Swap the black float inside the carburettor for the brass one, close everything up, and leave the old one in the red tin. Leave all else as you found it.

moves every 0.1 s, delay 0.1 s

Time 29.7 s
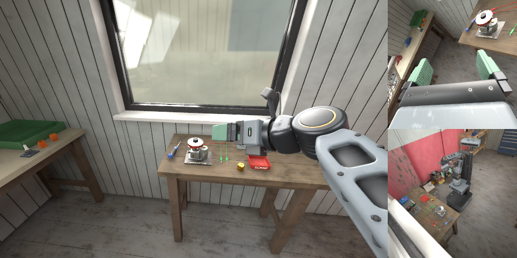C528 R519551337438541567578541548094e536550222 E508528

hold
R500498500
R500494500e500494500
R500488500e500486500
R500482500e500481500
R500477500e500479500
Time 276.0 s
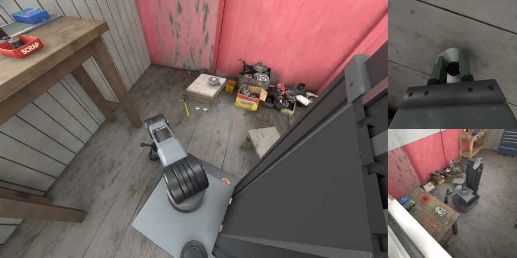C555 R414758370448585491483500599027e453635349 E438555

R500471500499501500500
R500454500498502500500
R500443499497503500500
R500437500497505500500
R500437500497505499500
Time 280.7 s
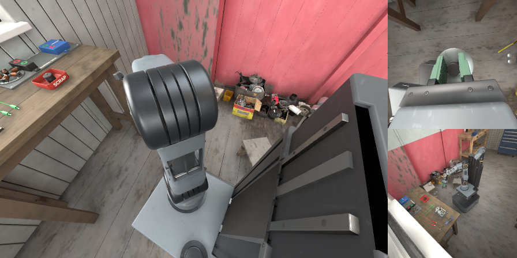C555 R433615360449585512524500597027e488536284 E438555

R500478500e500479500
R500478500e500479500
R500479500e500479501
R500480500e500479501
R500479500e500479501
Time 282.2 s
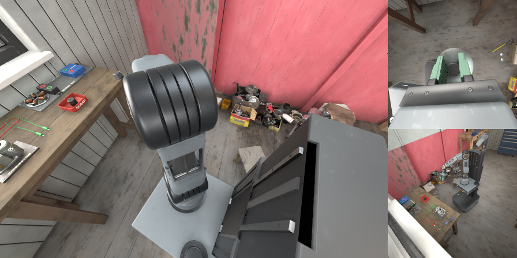C555 R432614360449585512524500597027e488536284 E438555

R500479500e500479500
R500479500e500479500
R500479500e500479500
R500480500e500480501
R500479500e500480500
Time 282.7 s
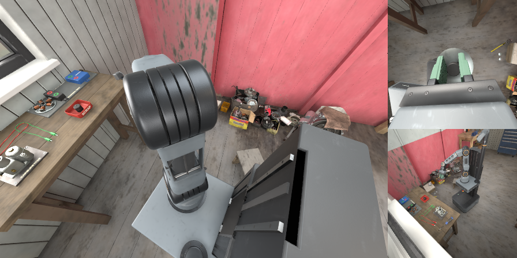C555 R432615360449585512524500597027e488536284 E438555

R500479500e500480500
R500479500e500480500
R500480500e500480500
R500481500e500480501
R500484500e499480502
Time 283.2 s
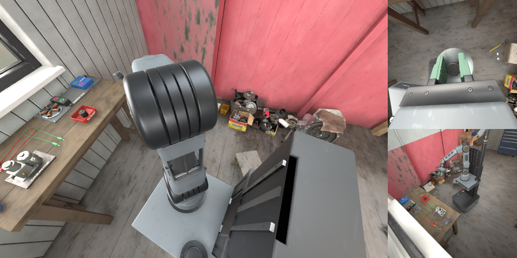C555 R432614360449585512524500597027e488536284 E438555

R500487500e499481503
R500490500e499487502
R500494500e500493501
R500497500
hold
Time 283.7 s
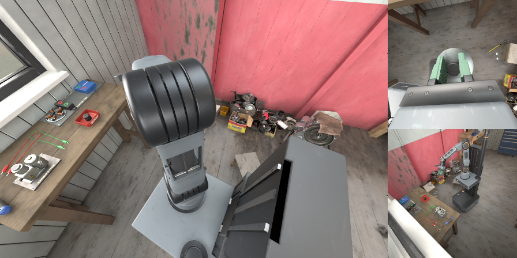C555 R432617360449585512524500597027e488535285 E438555

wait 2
E504500
E521499
E549496
E582493
E612491
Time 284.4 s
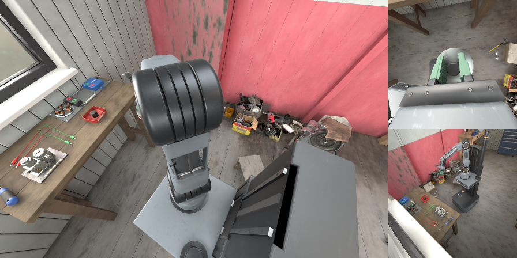C555 R443616365450585516531500595027e492535285 E443555

E635489
E648488
E650488
E642489
E623490
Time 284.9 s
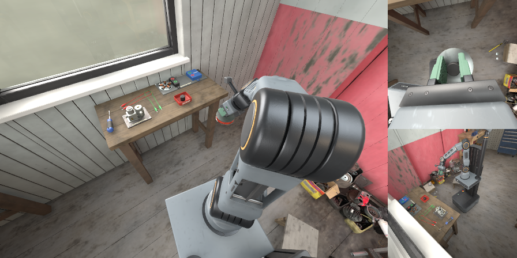C551 R542617366472585545585500552027e527536274 E483551

E595492
E560495
hold
hold
hold
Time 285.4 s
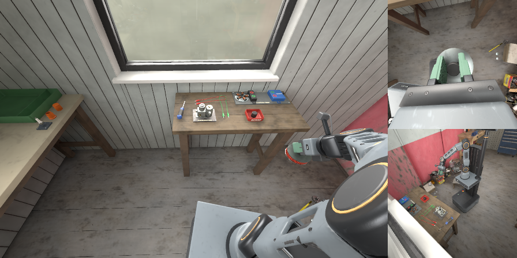C549 R600618328497585553600500505027e544536253 E511549

hold
hold
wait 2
B503500504
B511500513
B521500526
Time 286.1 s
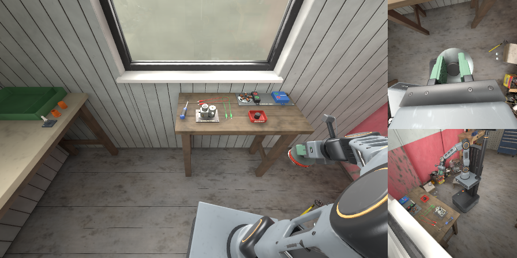C549 R601618327497585553600500504027e544536253 E512549

B530501538
R499500501 B539502549
B546503557
R500500502500499500500 B553503563
B558504568
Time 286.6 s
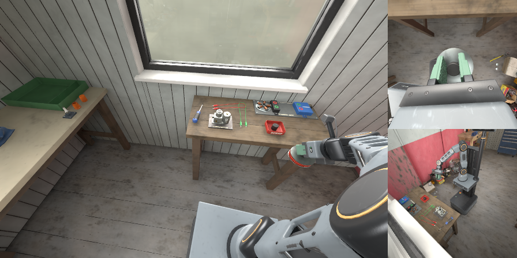C549 R601618327497585553600500504027e544536253 E512549

R500500501 B561504573
R499500500 B562505576
B562505575
B561504572
B558504567
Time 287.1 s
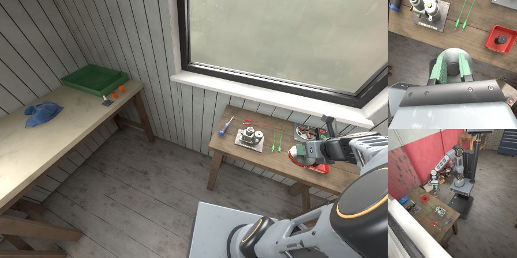C549 R601618327497585553600500505027e544536253 E512549

B554504564
B547503557
B540502546
B531502537
B523501527
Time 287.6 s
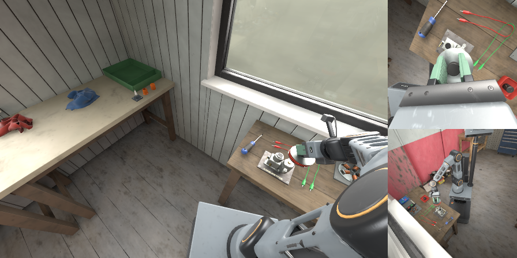C549 R601618327497585553600500505027e544536252 E512549

B513501514
R501499498
hold
R500500499500501500500
hold
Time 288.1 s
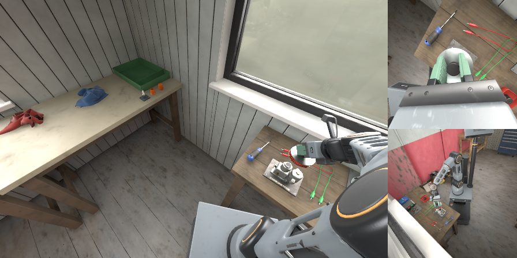C549 R601618327497585553600500505027e544536253 E512549

hold
hold
hold
hold
hold
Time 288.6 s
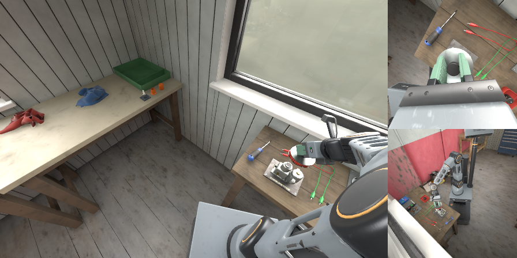C549 R601618327497585553600500504027e544536253 E512549

R499511502
R498522503500499500500
R497527504
R497524504500499500500
R498518502
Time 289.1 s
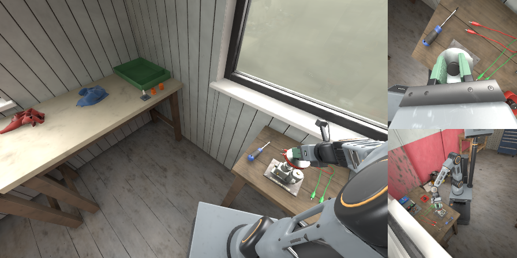C549 R600626328497585553600501505027e548537256 E512549

R500512500
R500507500
R500504500
R500502500
hold
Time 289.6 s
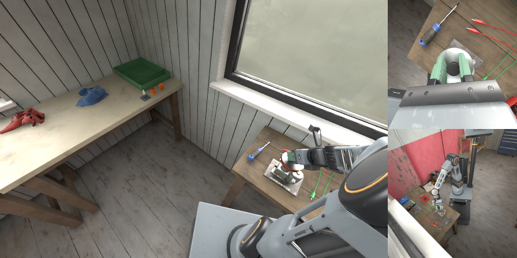C549 R600633329497585553600500506027e551537259 E512549

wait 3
R500500500
R500501499
R500503499
R500504499
R500505500
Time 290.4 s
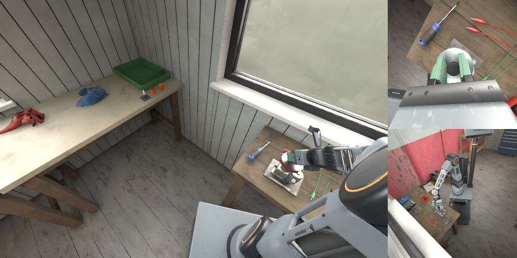C549 R600633328497585553600500506027e552537259 E512549

R500506500
R500506500
R500505500
R500505500
R500505500
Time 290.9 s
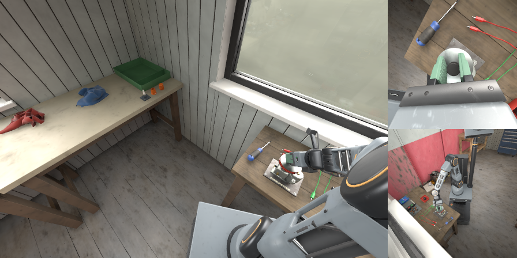C549 R600636328497585553600500506027e553538261 E512549

R500505500
R500508499
R500510500
R500512500499500500500
R501500500500500500500
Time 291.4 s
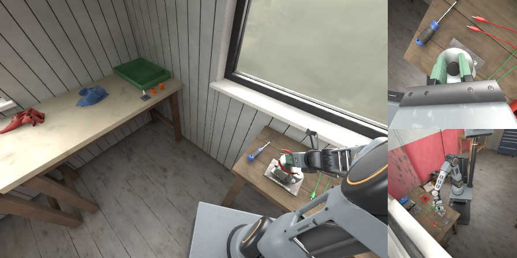C549 R600637329497585553600500506027e554538261 E512549

R500500500
hold
hold
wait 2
R500499499499500500500
R500498499
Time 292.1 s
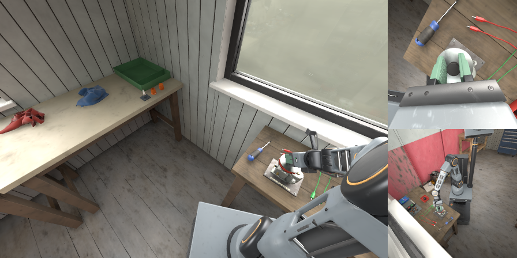C549 R600637329497585553600500506027e554538261 E512549

hold
hold
hold
R500500500500500500500 B500500500
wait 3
R500500500500500500530
